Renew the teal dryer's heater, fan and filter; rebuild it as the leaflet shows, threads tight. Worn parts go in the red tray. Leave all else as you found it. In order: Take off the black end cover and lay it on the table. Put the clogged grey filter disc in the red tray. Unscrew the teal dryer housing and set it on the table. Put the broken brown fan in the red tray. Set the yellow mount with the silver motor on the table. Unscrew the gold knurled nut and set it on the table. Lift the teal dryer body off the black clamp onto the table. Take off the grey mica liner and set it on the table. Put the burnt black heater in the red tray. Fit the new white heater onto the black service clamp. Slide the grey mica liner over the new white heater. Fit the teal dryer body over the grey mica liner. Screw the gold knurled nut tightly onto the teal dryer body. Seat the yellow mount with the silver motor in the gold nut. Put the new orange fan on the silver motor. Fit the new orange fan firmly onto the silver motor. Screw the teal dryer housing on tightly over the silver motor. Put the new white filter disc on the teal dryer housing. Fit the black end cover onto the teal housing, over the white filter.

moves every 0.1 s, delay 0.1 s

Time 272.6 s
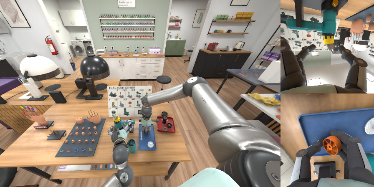C537 R509675364500600500500500400022t500484645i523518647m500523647r477518647e563557340 L461643346473535590404500471061t500540645i523399631m500461647r477399631e430638230 E476536

hold
hold
hold
hold
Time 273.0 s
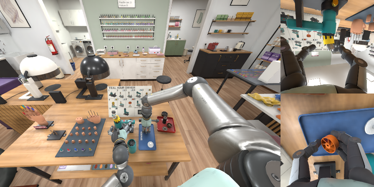C537 R509675364500600500500500400031t500475645i523518647m500523647r477518647e563557340 L461643346473535590404500471061t500540645i523399631m500461647r477399631e430638230 E476536

hold
hold
hold
hold
Ri500518500m500521500r500519500
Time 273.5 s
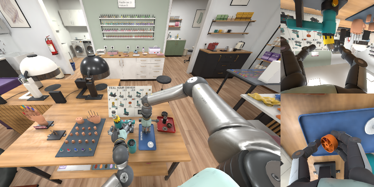C537 R509675364500600500500500400032t500474645i523518647m500523647r477518647e563557340 L461643346473535590404500471061t500540645i523399631m500461647r477399631e430638230 E476536

Ri500520501r500520501
Ri500520500m500520499r500521500
Ri500516499r500516499
Ri500511499m500504500
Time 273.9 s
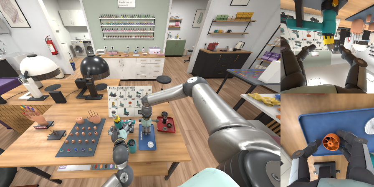C537 R509675364500600500500500400048t500474645i523533648m500539647r477533648e563557340 L461643346473535590404500471061t500540645i523399631m500461647r477399631e430638230 E476536

hold
hold
hold
hold
R499496497
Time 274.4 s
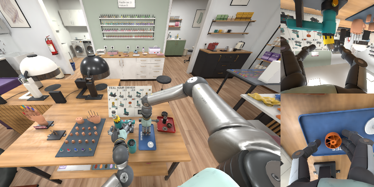C537 R509675364500600500500500400055t500474645i523546647m500546647r477546647e563557340 L461643346473535590404500471061t500540645i523399631m500461647r477399631e430638230 E476536

R499493496
R499489497
R500485498
R500481499
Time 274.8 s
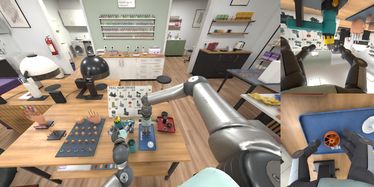C537 R509672363500600500500500400055t500474645i523546647m500546647r477546647e564556340 L461643346473535590404500471061t500540645i523399631m500461647r477399631e430638230 E476536

R499478499
R499477499
R500479499
R500487499
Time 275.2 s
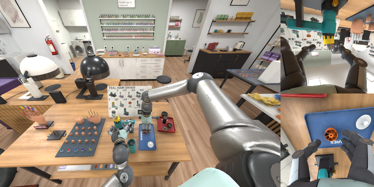C537 R509665363500600500500500400055t500474645i523546647m500546647r477546647e567551340 L461643346473535590404500471061t500540645i523399631m500461647r477399631e430638230 E476536

hold
R499499499
hold
hold
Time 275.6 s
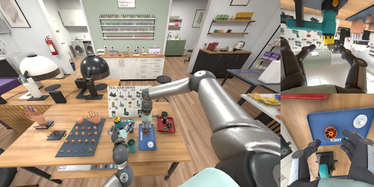C537 R509661363500600500500500400055t500474645i523546647m500546647r477546647e567550339 L461643346473535590404500471061t500540645i523399631m500461647r477399631e430638230 E476536

hold
Rt500485500i500549488m500493500r500549489
Rt500482500i500550488m500497500r500552486
Rt500481500i500542486m500502500r500545483
Rt500484500i500518490m500508500
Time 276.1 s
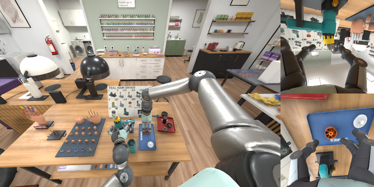C537 R509661363500600500500500400060t500465645i523582642m500542647r477583642e567550339 L461643346473535590404500471061t500540645i523399631m500461647r477399631e430638230 E476536

Rt500486500i500510492m500510500r500508494
Rt500486500m500511500r500504497
Rt500489500m500511500
Rt500487500i500504497m500512500
